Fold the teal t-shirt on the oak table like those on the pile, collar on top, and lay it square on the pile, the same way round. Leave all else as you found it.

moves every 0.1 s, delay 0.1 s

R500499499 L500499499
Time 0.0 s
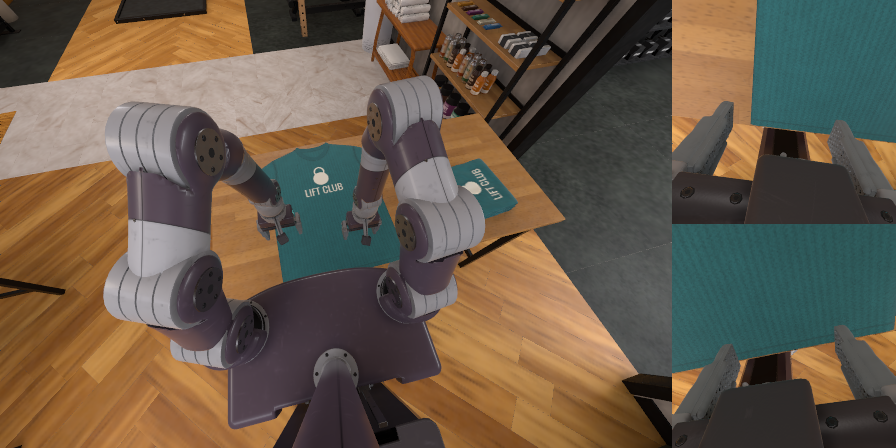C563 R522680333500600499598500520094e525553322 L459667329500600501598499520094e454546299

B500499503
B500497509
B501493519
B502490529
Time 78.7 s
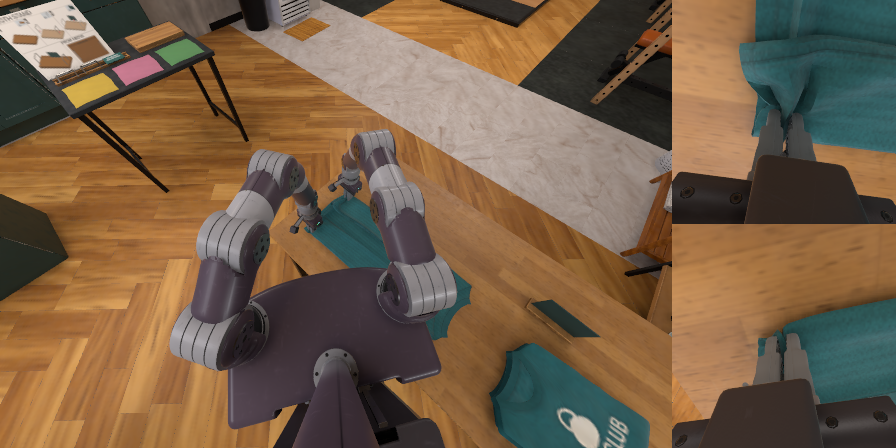C563 R516712392500600500571500429007e524599351 L477712354500600500571500429009e469591326

R502476497 L501477497
R503473496 L503474496
R504472495 L504472495
R505471494 L505471494
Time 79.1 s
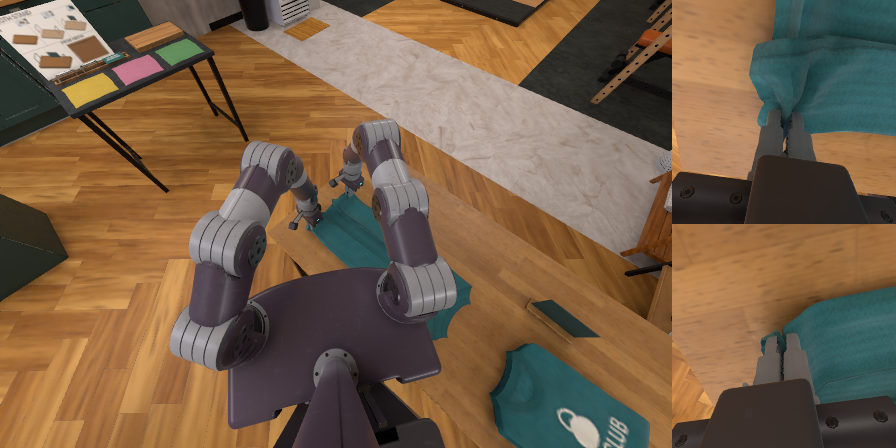C563 R517703392500600500571500429007e525590350 L478703353500600500571500429009e469582324

R507470494 L506471493
R508471493 L507471492
R509472491 L509472491
R510472490 L510473490
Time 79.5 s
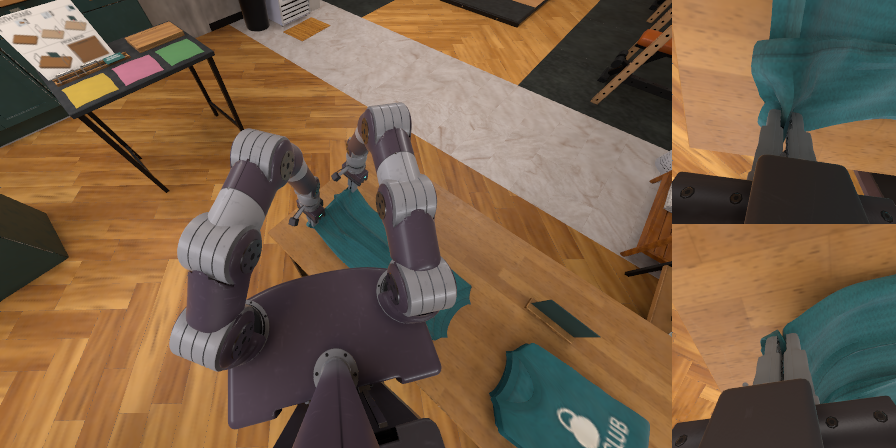C563 R520691389500600500571500429007e527579347 L481691351500600500571500429009e469572319

R511473489 L510473489
R511474488 L511474488
R512475487 L512475487
R513475486 L513476487
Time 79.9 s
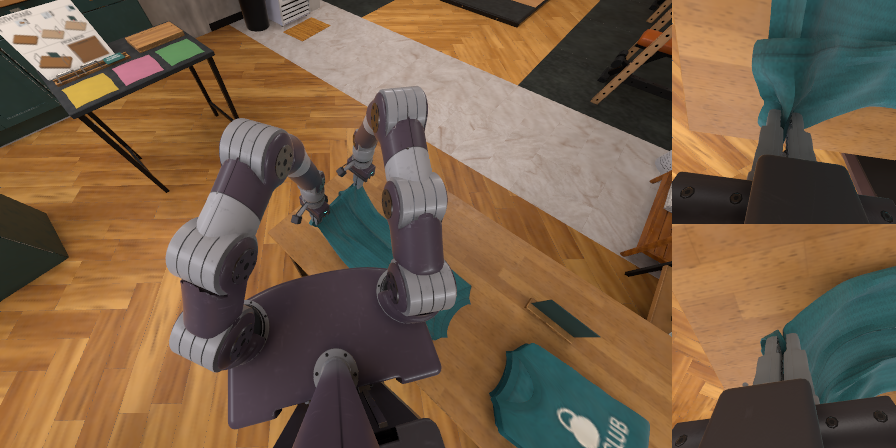C563 R524680385500600500571500429007e530568342 L485680347500600500571500429009e471562313

R514477485 L514477486
R514479486 L514479486
R513482487 L512482487
R511485489 L510486488
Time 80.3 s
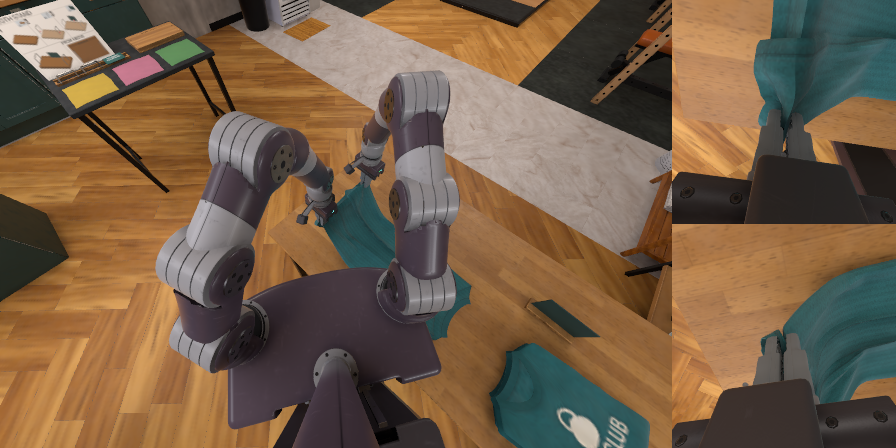C563 R530670380500600500571500429007e534558336 L491670341500600500571500429009e473555306

R508489491 L508490490
R506492493 L506492493
R503495495 L503495496
hold
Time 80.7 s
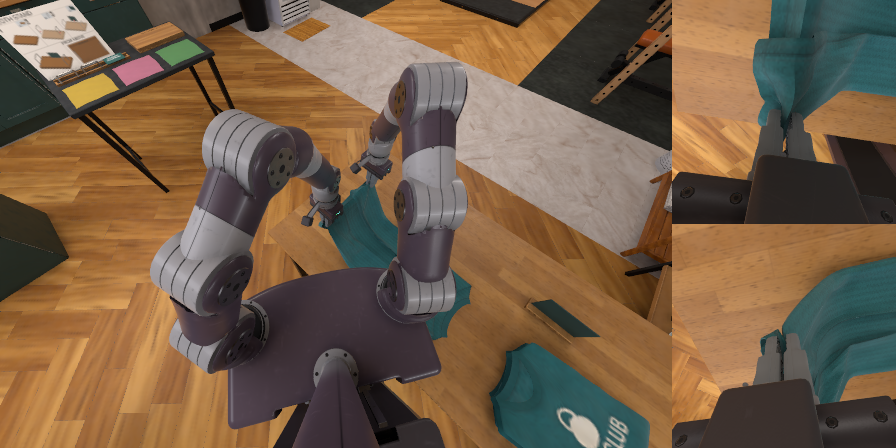C563 R534666376500600500571500429007e536554333 L495666338500600499571500429009e474552302

hold
hold
hold
hold
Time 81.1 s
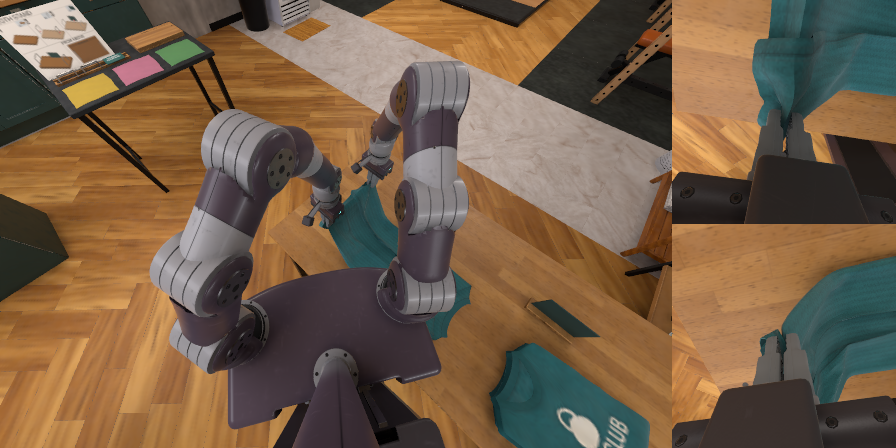C563 R534665376500600500571500429007e536553332 L495665337500600499571499429009e474551302

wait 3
R498499499 B498499500
B492494500
B482488500
R502498497500500500500 B473482500
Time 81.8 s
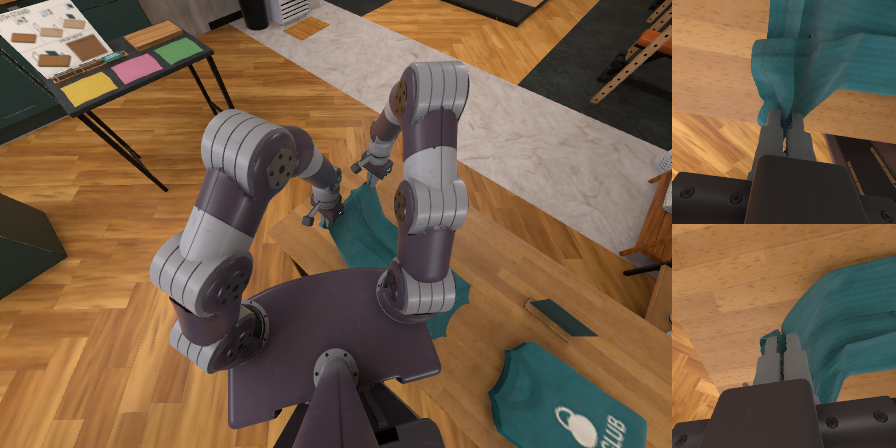C563 R535665375500600499571499429007e537553332 L496665337500600499571499429009e475551301

B465477500
B457472500
B451468500
B447465499
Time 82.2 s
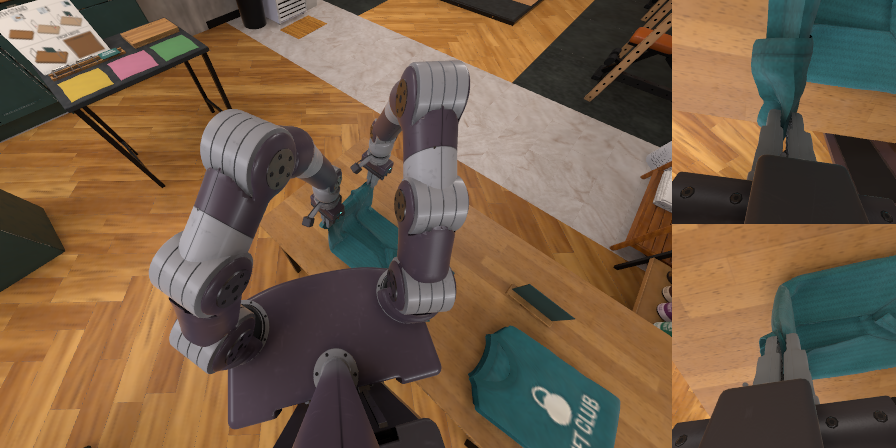C563 R534665375500600499571499429007e535553334 L496665337500600499571499429009e472551303

B445463499
R500499499 B443462499
B443462500
B445463500
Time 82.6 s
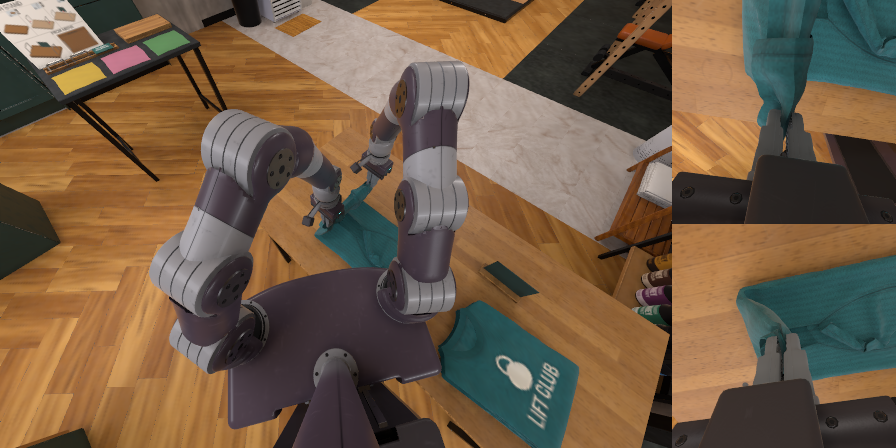C563 R534665376500600499571500429007e534553335 L495665337500600499571499429009e471551304

B450466500
L498500500 B454470499
B461474499
B468479500
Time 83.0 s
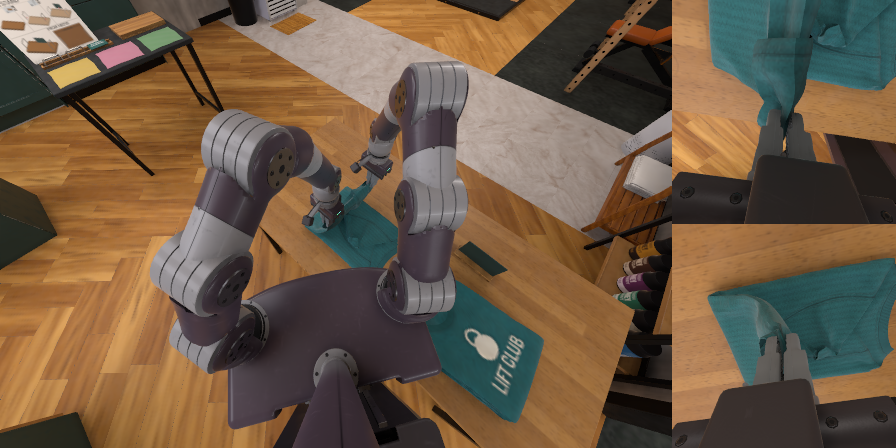C563 R533665376500600499571500429007e533553335 L495665338500600499571500429009e471552304

B477485500
B486491500
hold
hold
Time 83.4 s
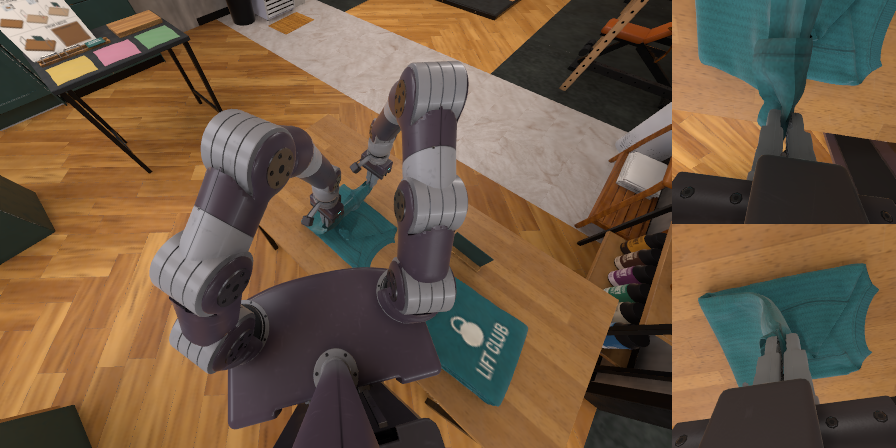C563 R533665376500600500571500429007e535553334 L495665338500600499571500429009e473551303

hold
hold
hold
hold
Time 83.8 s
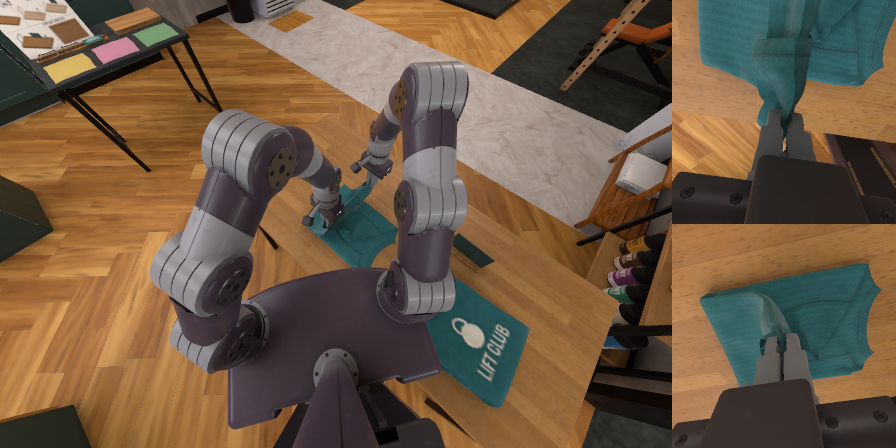C563 R534665376500600499571499429007e537553332 L496665337500600499571499429009e475552301

hold
hold
hold
hold
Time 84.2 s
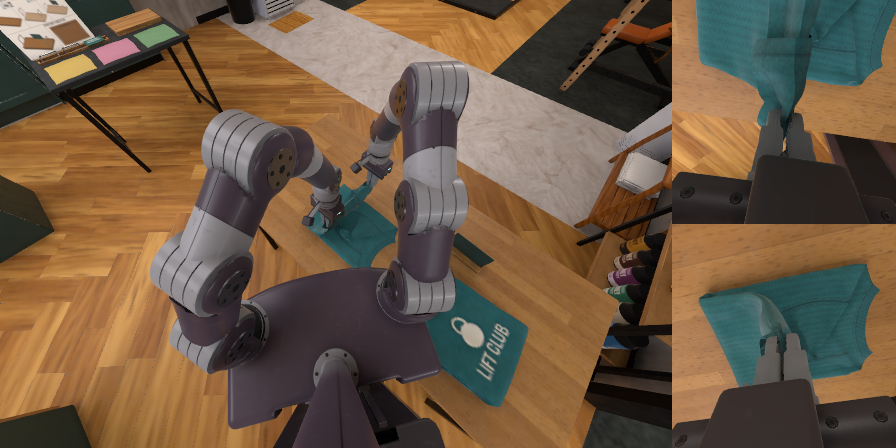C563 R534665376500600499571500429007e536553332 L495665337500600499571499429009e474552302

hold
hold
hold
hold
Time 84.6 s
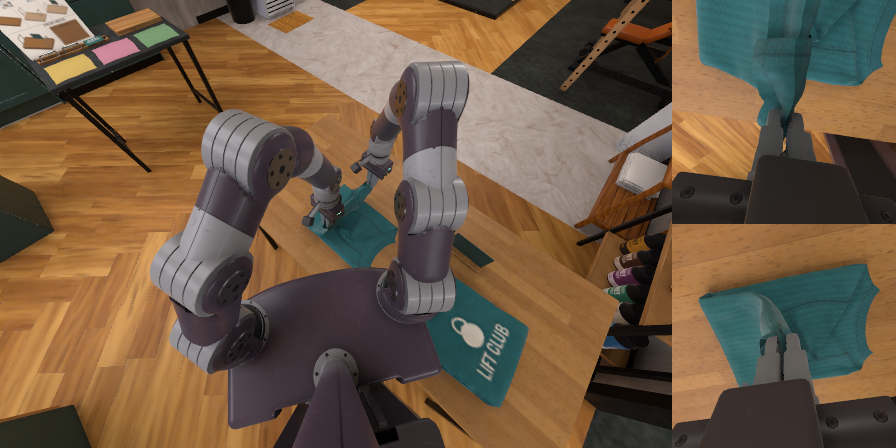C563 R534665376500600499571500429007e536553332 L495665337500600499571499429009e474551302

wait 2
R501502498 L501502497
R502506497501499500500 L503506496501499500500
R504509495 L505509495
R506511495 L506512494
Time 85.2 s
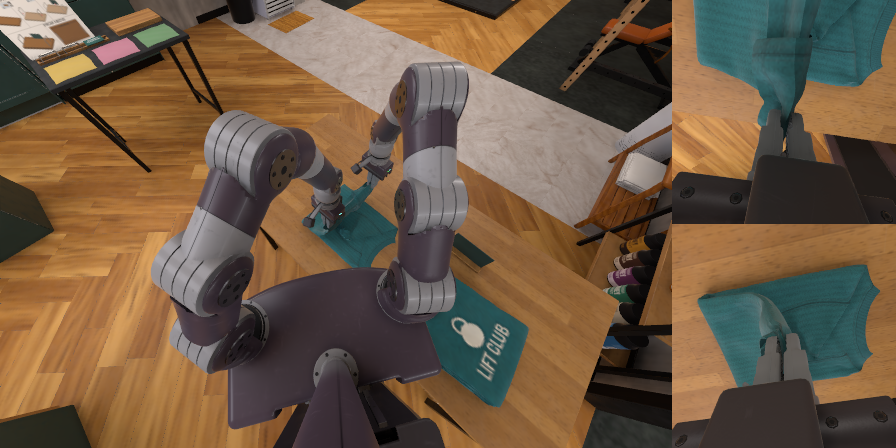C563 R534666375500600500571500430007e537554333 L496666337500600500571500430009e475552302

R508515494 L507515493
R509518493 L508518492
R510520492 L509520492
R510521491 L510521491
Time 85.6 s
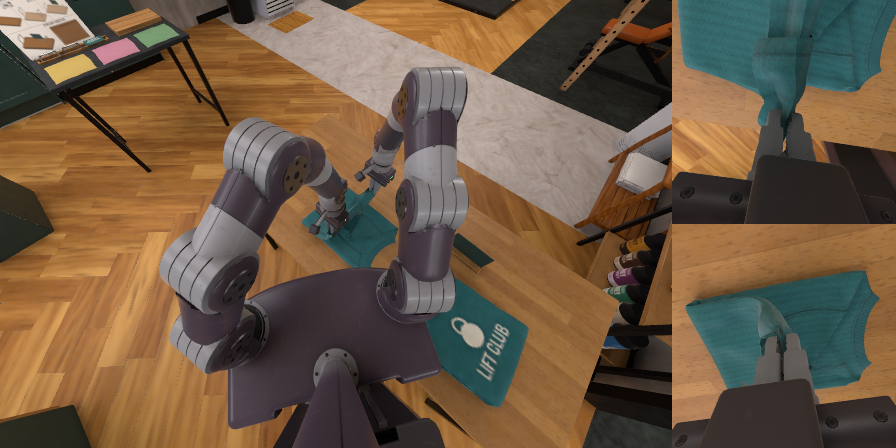C563 R538673373500600500571500430007e538557335 L499673334500600500571500430009e479556303

R510521491 L510521491
R511521490 L510521491
R511521491 L511522491
R511522491 L511522490
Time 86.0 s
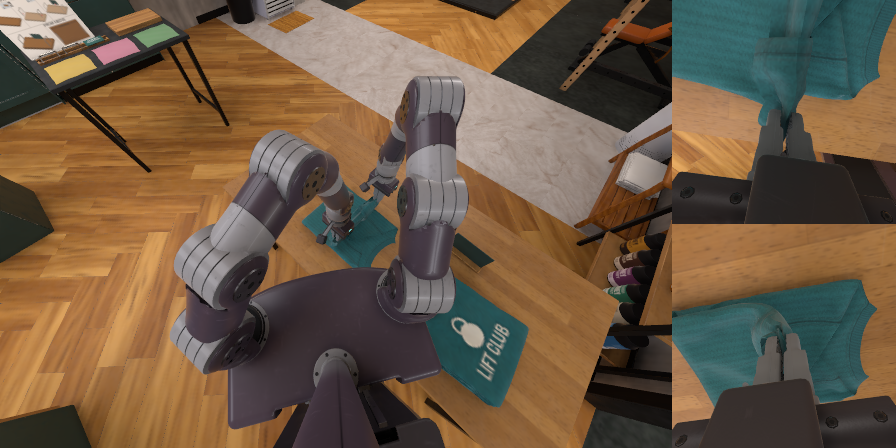C563 R542683370500600500571500430007e541562339 L504682331500600500571500430009e484563305

R511522491 L510522490
R511522491 L511522491
R511521491 L510522491
R511521491 L510521491
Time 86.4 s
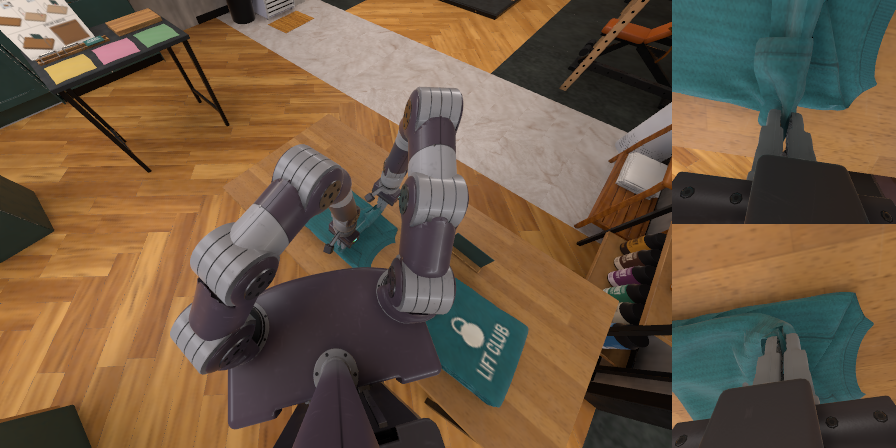C563 R547692366500600500571500430007e545569342 L508692327500600500571500430009e490571306

R510521491 L510521491
R509520492 L509520492
R508517493 L508518493
R507515493 L507516493
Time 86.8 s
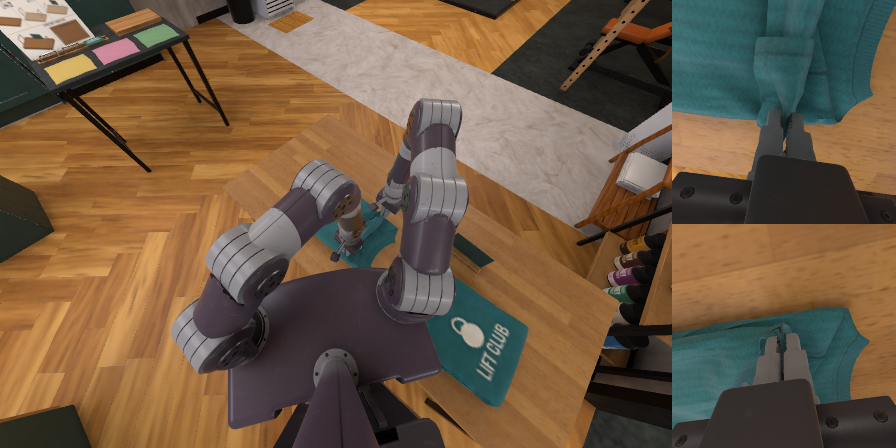C563 R551702363499600500571500430007e549577345 L513702324500600500571500430009e495579306

R505513494 L506513494
R504511495 L504510495
R503507496 L503507497
R502505497 L502506497
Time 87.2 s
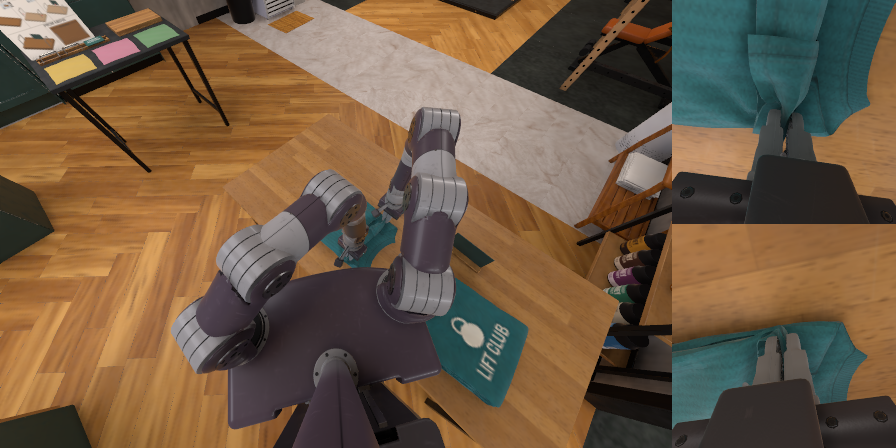C563 R554708361500600500571500430007e552582347 L515708322500600500571500430009e498584306

R501503498
hold
hold
hold
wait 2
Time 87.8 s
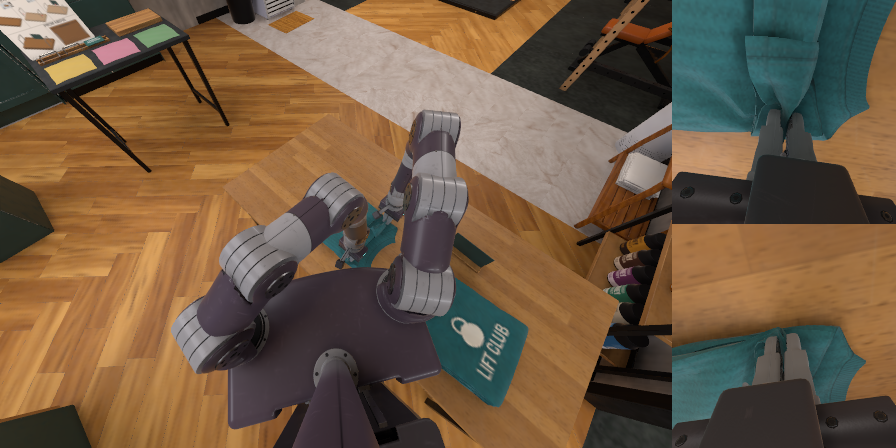C563 R555709361500600500571500430008e552584347 L516709322500600500571500430009e499586306

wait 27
R499499499500500499509 L500499499500500500508
R500498499 L500498499
R500496499 L500497499
R500495498500501500500 L500496498
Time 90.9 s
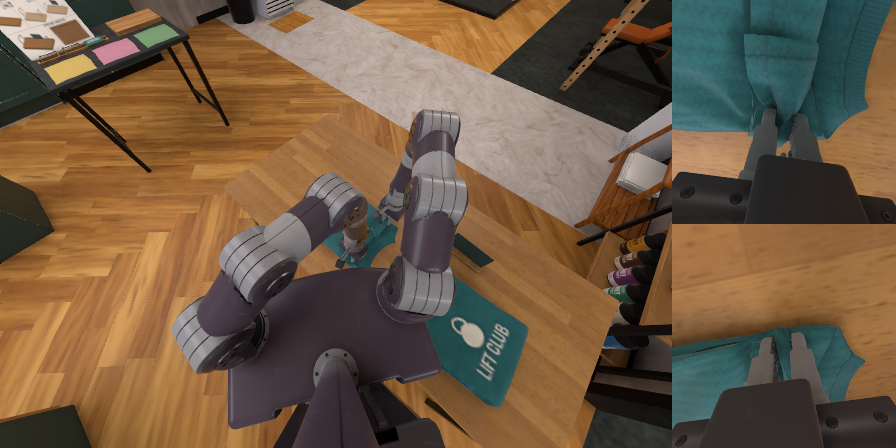C563 R555709361500600500571500430017e552583347 L516709321500600500571500430017e499586305

R503496495 L503496495
R507497491 L507497492
R509498489 L509498490
R510498489 L510498489
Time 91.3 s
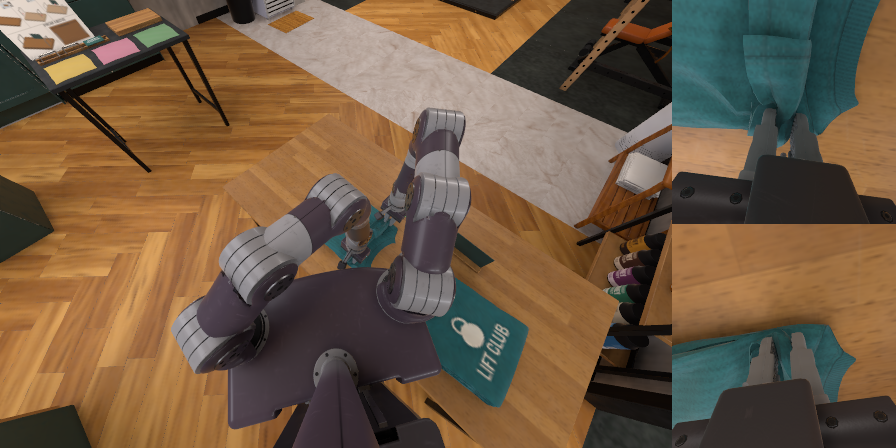C563 R557708358500600500571500429017e554582346 L518708319500600500571500430017e500585304

R510498490 L510498489
R509497490500500500507 L509498490501500500507
R507493491 L507494492
R505488494500500500510 L505488494500500499507
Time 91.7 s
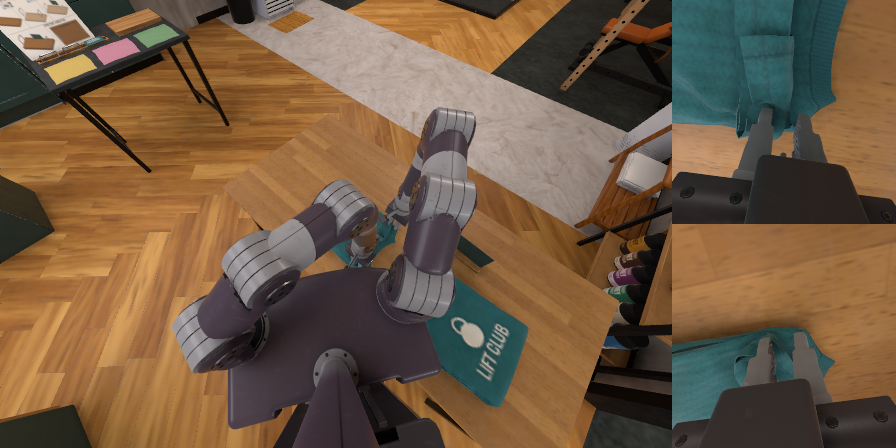C563 R561707354500600500571500429024e558581345 L522707315499600501571501430024e503584300

R501483499 L500483498
R495480503500500500504 L495480502500500500504
R489479508 L489480508
R486481511 L486482511
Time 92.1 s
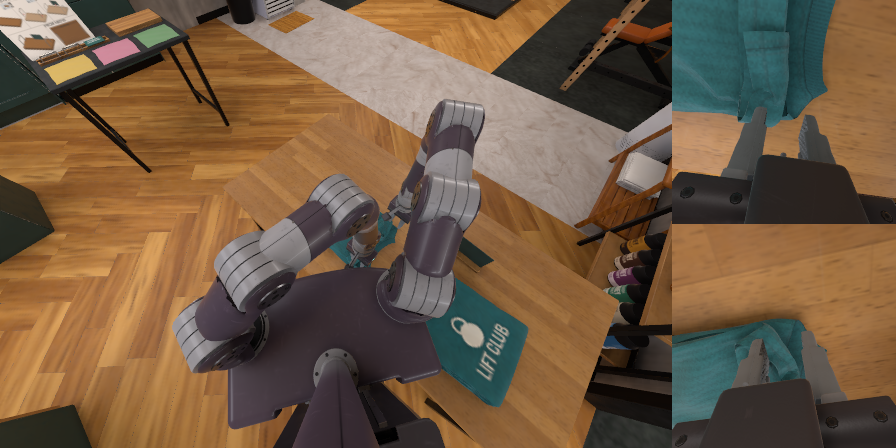C563 R561700355500600500571500429034e558575342 L522700316500600501571500430034e502579299

R490488507 L490488508
R496495502
hold
R500499499
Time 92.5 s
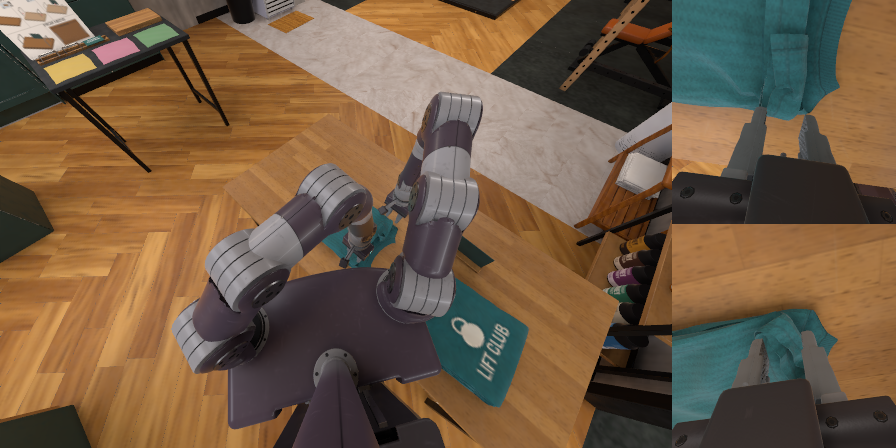C563 R558696357500600500571500429034e554571341 L519696318500600500571500430034e499574300

hold
R498499500 L498500500
R495499503 L494499503
R490498508 L490498507500500500503
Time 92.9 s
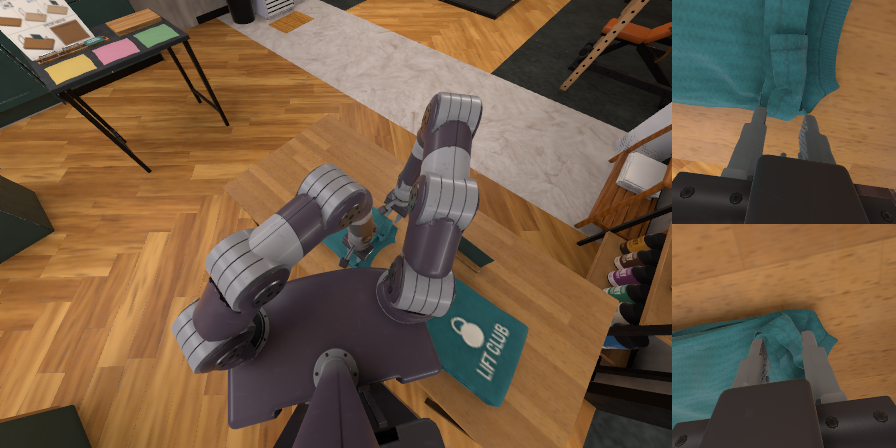C563 R558696358500600500571500429034e554571341 L519696319500600500571500430034e498574301

R485498513 L485498512
R481498517500499500503 L481498516
R477498522 L476498520
R473497526 L472498524500500500503
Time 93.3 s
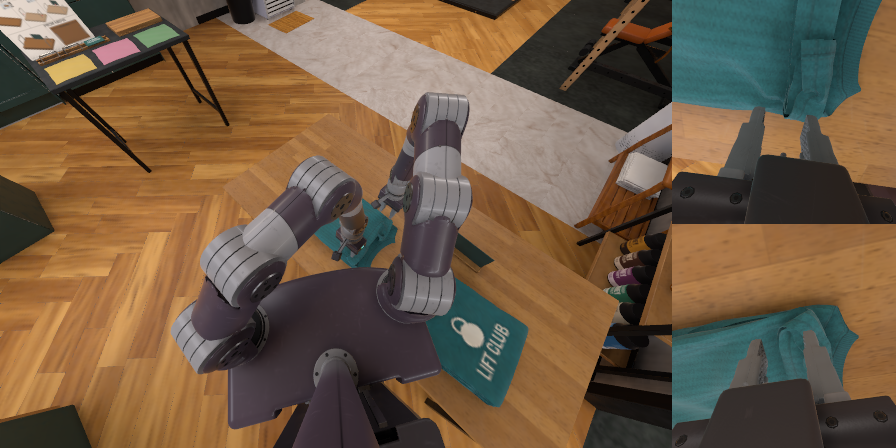C563 R551696364500600500571500430037e549572343 L512696325500600500571500430037e494574304

R471498527 L470499526
R471498527501500500504 L470499526
R472498526 L471499525500500500500
R472499526 L472499525
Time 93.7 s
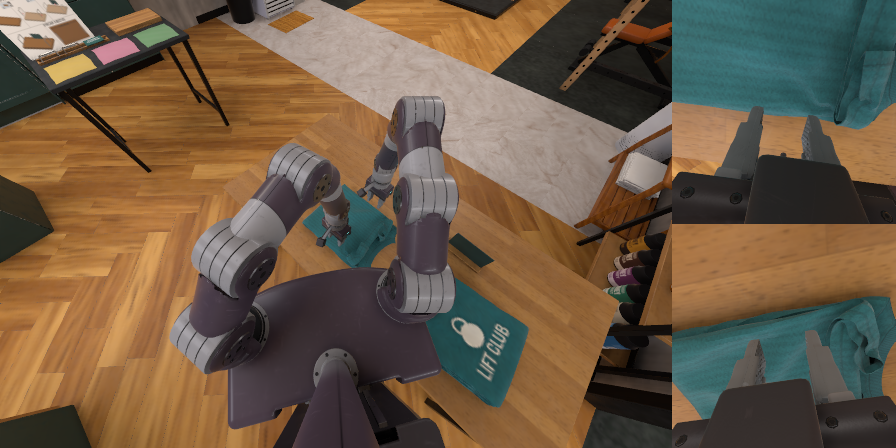C563 R540696376501600500571499430041e541575345 L501696336500600500571500430040e485574311

R472499526 L471500525
R472501526 L471501526501501501503
R472503527 L471504525
R472506526500500501503 L472506525500500500500
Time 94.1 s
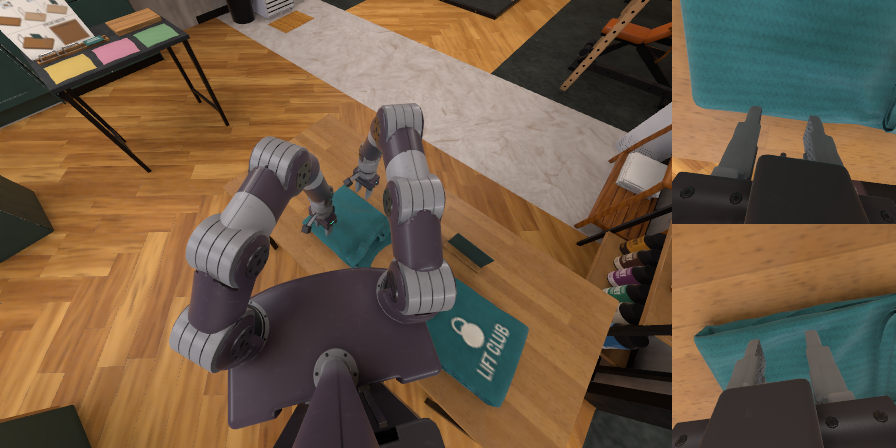C563 R529696388501600500571499430041e533580348 L489696348500600500571500429043e476576318

R472509525 L472509525
R473511525 L472511524
R477511522 L475511521
R480509518 L480509517
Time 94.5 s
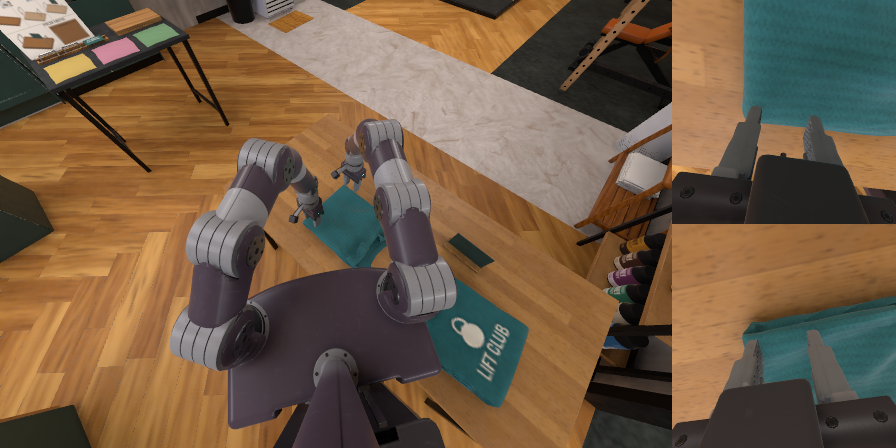C563 R518700399500600499571499430044e527592350 L477701358501600499571499429043e468582324

R485507514 L485507513
R489505510 L489505509
L494502504
R498500500
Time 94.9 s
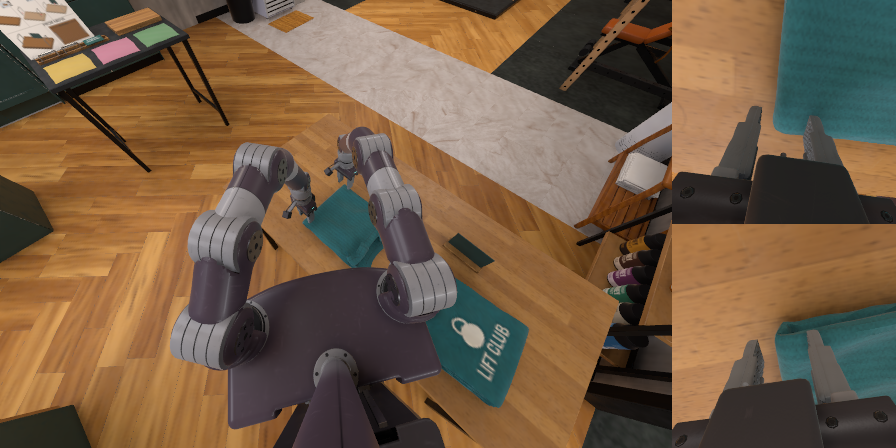C563 R512704405500600499571499430044e523603351 L472704364500600499571499429043e463587327

R500499499501500500500 L500499499
hold
hold
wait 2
R501499499
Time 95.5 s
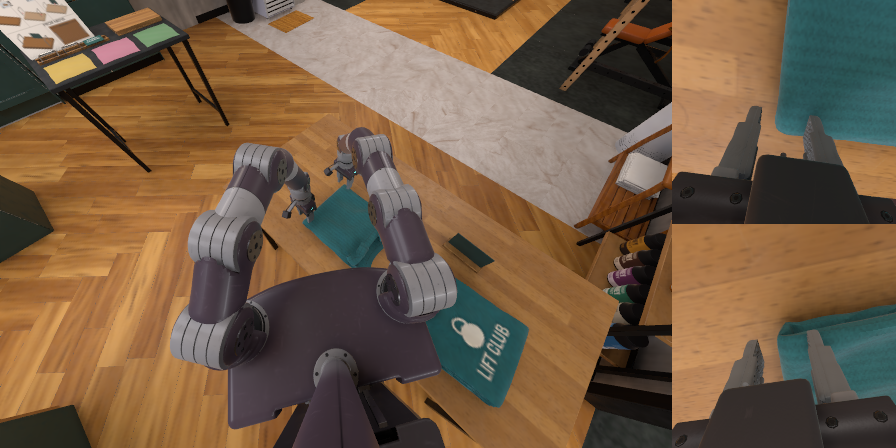C563 R512704405500600500571500430044e523603351 L471704364500600499571500429043e463587327

hold
hold
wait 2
R500502497 L500503499
R500506496 L501507498
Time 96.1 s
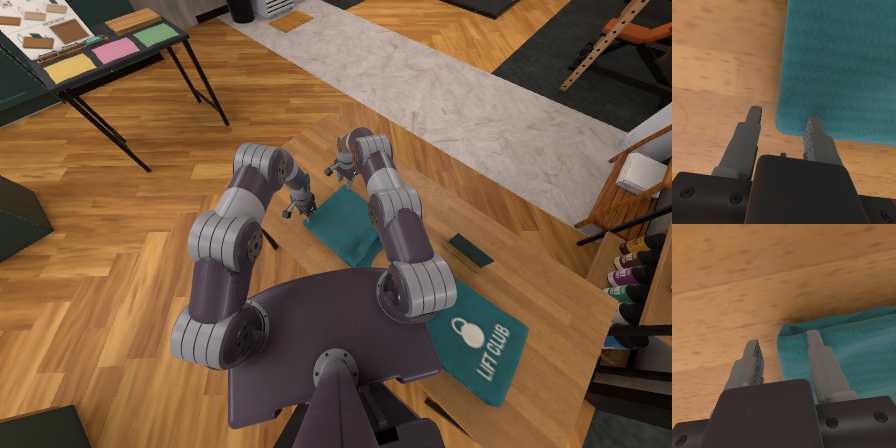C563 R512704405500600500571500430044e523603351 L471704364500600500571500429043e463587327

R500509496 L502510497501499500500
R500510496 L502511497
R500510496 L502510497
R500508497 L502507498
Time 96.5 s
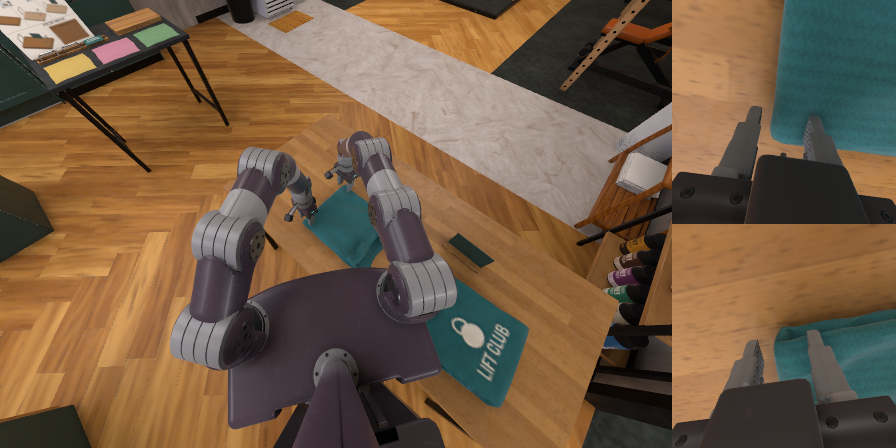C563 R512708404500600500571500430044e523606351 L472708363500600500571500430043e464590328

R500504498 L501504498
R500501498
hold
hold
hold
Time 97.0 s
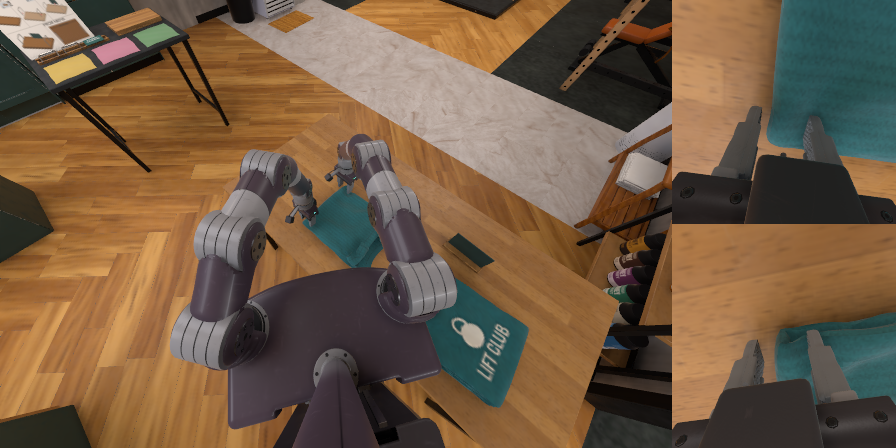C563 R512710404500600500571500430044e523608351 L473710363500600500571500430043e464592328

hold
R500500499 L500500499
R500501499 L500502499
R500503499 L499503499
R500503499 L499503499
R500503498 L500502499
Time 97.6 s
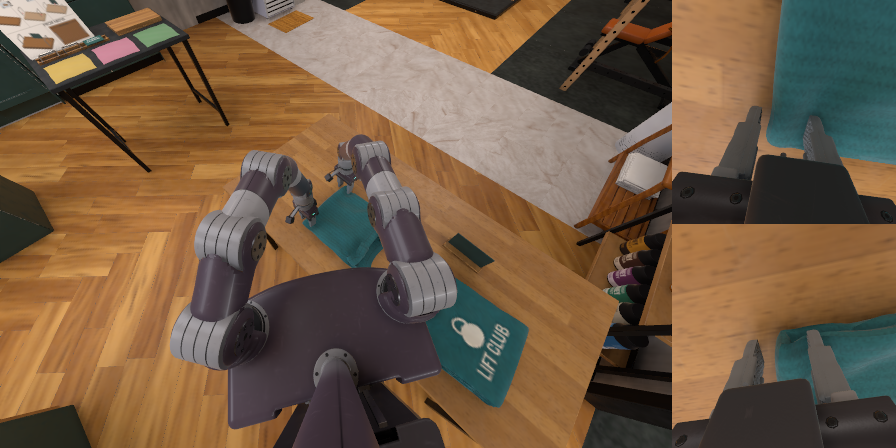C563 R512711404500600500571500430044e523609351 L473711363500600500571500430043e464593328

R500503498 L500502499
R500503498 L500503499
hold
R500501499
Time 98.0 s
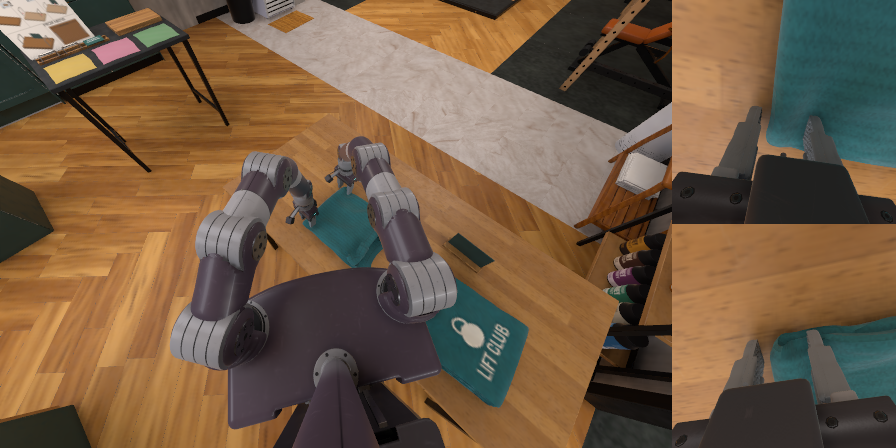C563 R512712404500600500571500430044e523610351 L473712363500600500571500430043e464594329

R500502499 L499502499
R500502499
L500502499
R500503499
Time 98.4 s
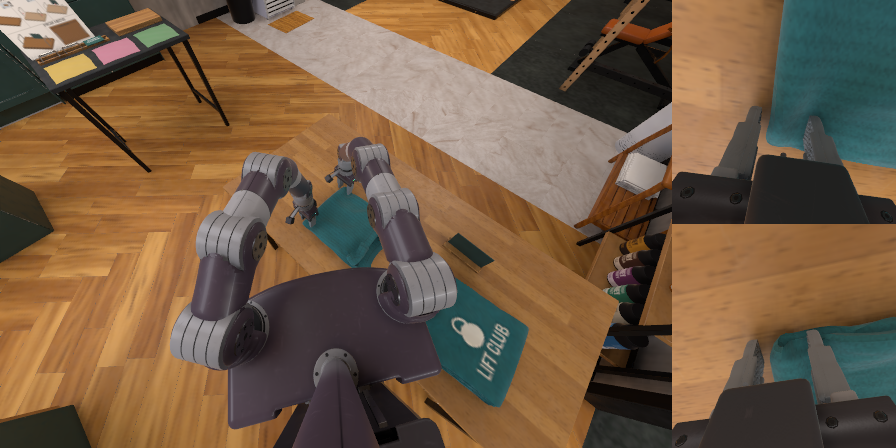C563 R512713404500600500571500430044e523611352 L473712364500600500571500430043e464595329

hold
hold
R500503498500500500493 L500503499500500500495
L500503498
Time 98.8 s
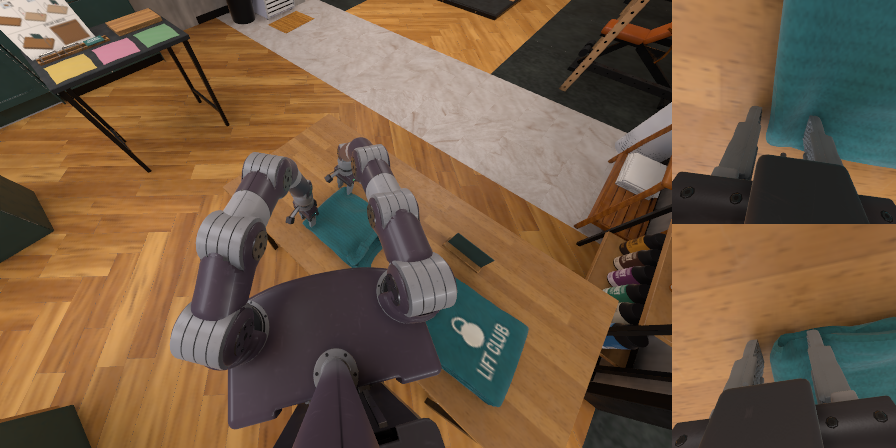C563 R512713404500600500571500430044e523611352 L473712364500600500571500430043e464595329

R501502498501500501494 L501502497500500501490
R502503497 L502502497
R502503497500500500493 L502503497501500500493
R503503496 L502503496
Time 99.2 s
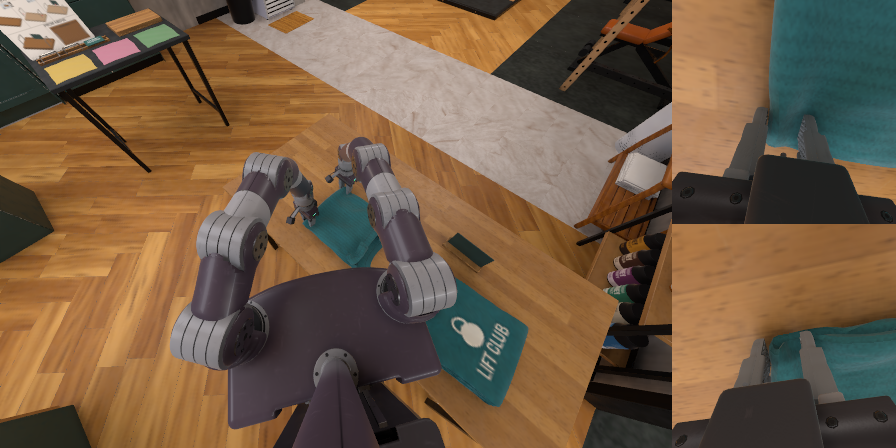C563 R513713404500600500571500430032e523610352 L473712363500600500571500430032e465595329

R503503496501500500493 L502503496500500500492
R503503495 L503503495
R503503495500500500493 L503503496500500501493
R503503495 L503502495
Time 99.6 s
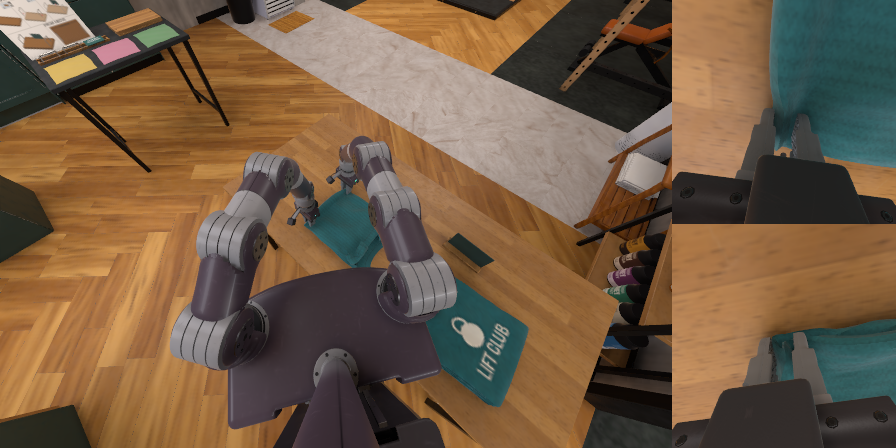C563 R514713403500600501571500430020e524609352 L474712362500600500571500430020e465594329

R504503495500500500492 L503503495500500500492
R504503495500500500492 L502503495500500500492
R503503496500500500495 L501502496500500500494
R502503497500499500495 L501503497500500500495
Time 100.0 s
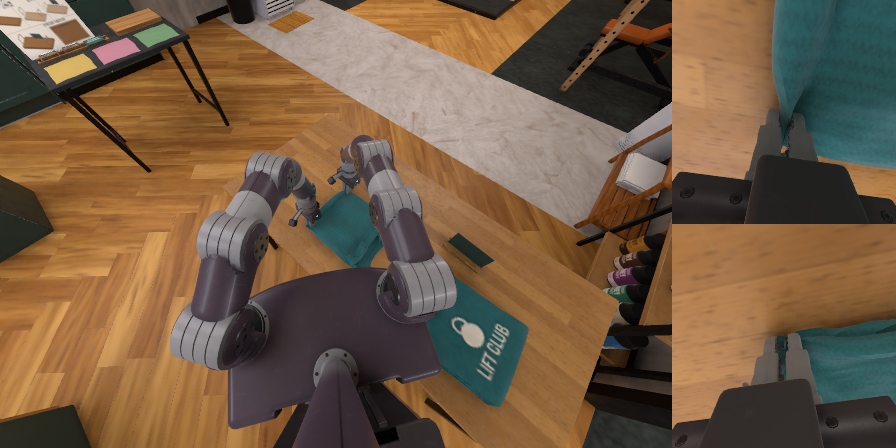C563 R515713402500600500571501430010e525607352 L476712361500600501571500430011e467594328

R501503497 L501503497
hold
hold
hold
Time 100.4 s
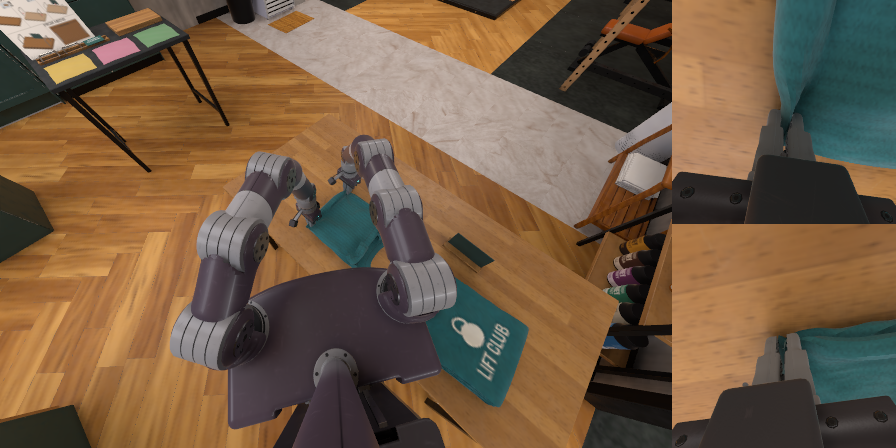C563 R515713401499600501571501430008e525607352 L476712361500600501571501430008e467593328

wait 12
R501499498 L500499498
R502495499500500500500 L501495499500500501500
R502489500501500501500 L501489500501500502500
R502483501502500502500 L501484500502500502500
R501478503503499502500 L501481501502500502500
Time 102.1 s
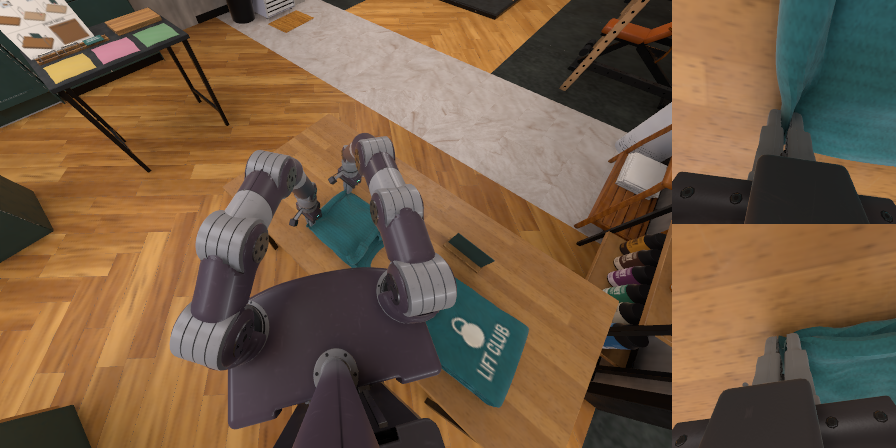C563 R516711401499600501571501430008e525604351 L476710361499600501571502430008e467591327

R501476503503499503500 L501478502502499503500
R501473504503499503500 L501474504503499503500
R501471505503500503500 L502472504503500504500
R500469506503500504500 L502470504503500504500
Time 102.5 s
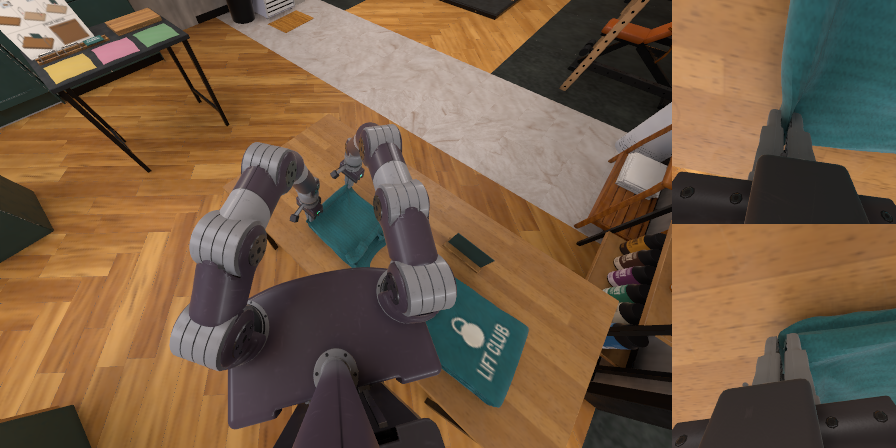C563 R516701403495600505572507431008e527595351 L477701362495600505572507431008e468584324

R500469506503499504500 L501469504503499504500
R500469507503499504500 L501469505503499504500
R500469507503499504500 L501470505503499504500
R499469507504499504500 L501471505504499504500
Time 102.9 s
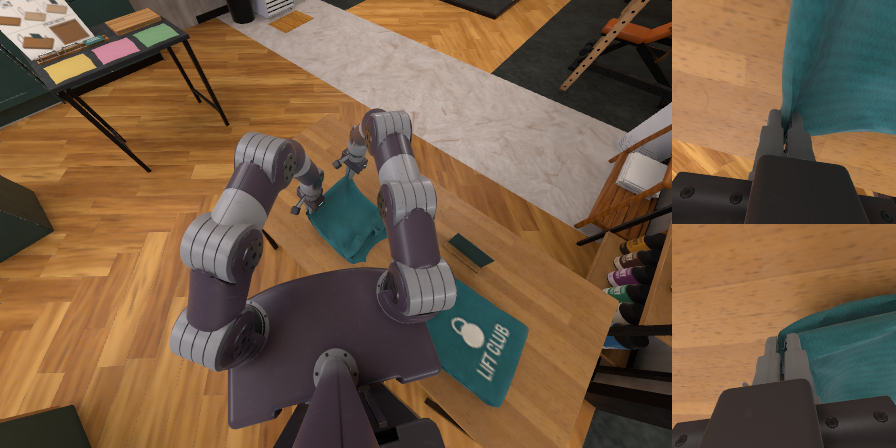C563 R516689406489599509572514432008e529585349 L478688365490599509572514432008e470574320

R499470507504499504500 L500471505504499504500
R498470508504499505500 L499471506504499505500
R497470509505499505500 L498471507504499506500
R496470510505499506500 L497471509505499507500
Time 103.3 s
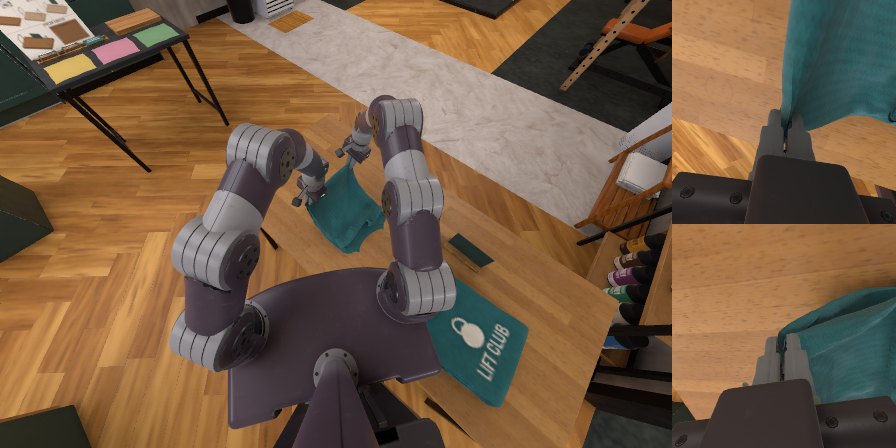C563 R516676409483597515572523434008e532577347 L478676367484598515572522434007e471567316

R495471511505499506500 L496470510506499507500
R493471512505499506500 L495471511505499506500
R492471513506499506500 L493471512505499506500
R491471515506499506500 L491472513505499506500
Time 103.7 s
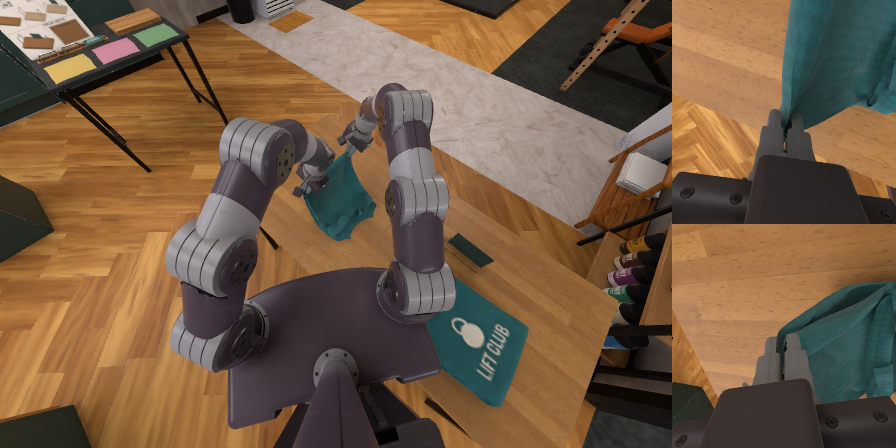C563 R514664415475594521570533437008e534571344 L477664372475594522570533437007e471562312

R491472515505499506500 L491472514506499506500
R490472516505499506500 L491472515506499507500
R489473515505499506500 L490474514505499507500
R490475514505499505500 L490476514504499506500
